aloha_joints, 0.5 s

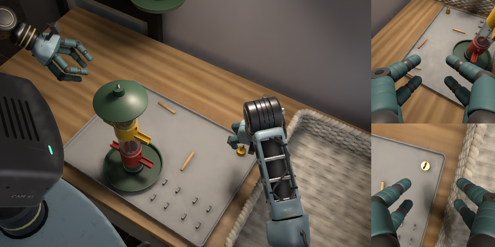R joints 49 34 -41 102 50 -100 118, 544 -168 147, 30 9 -95, 26 -97 -1, 64, tips 19 -39 131, 19 41 132, -19 41 132, -19 -41 132. L joints 21 99 -30 107 145 -52 18, 463 318 220, 36 -70 -62, -89 -46 0, 34, tips 19 26 131, 19 -25 131, -19 -26 131, -19 26 131. Torso joints 687. Base. Camera -5 -303 970, 50 31 -81, 54 -84 1
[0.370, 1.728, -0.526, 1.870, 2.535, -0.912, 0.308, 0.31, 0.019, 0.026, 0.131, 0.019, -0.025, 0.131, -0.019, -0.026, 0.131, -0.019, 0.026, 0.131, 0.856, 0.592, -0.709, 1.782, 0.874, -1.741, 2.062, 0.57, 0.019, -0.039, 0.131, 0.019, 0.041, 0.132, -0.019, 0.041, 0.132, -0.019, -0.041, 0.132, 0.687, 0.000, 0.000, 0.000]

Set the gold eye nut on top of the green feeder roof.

[0.372, 1.730, -0.529, 1.872, 2.539, -0.910, 0.305, 0.31, 0.019, 0.026, 0.131, 0.019, -0.025, 0.131, -0.019, -0.026, 0.131, -0.019, 0.026, 0.131, 0.957, 0.298, -0.812, 1.251, 0.826, -1.818, 2.177, 0.37, 0.019, -0.028, 0.131, 0.019, 0.030, 0.132, -0.019, 0.030, 0.131, -0.019, -0.030, 0.131, 0.687, 0.000, 0.000, 0.000]
